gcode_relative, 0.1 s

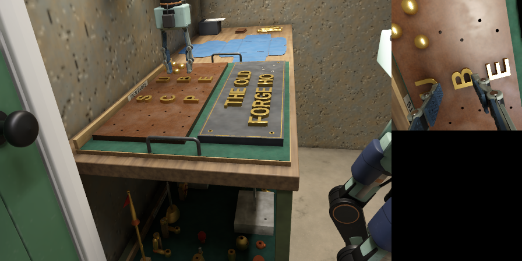R 651 -172 926, -1 1 -100, -100 0 1, 55. Base. Camera 327 777 1202, 26 -85 -46, -96 -24 -9

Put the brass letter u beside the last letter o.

G91 G1 X14.6 Y-0.2 Z-0.5
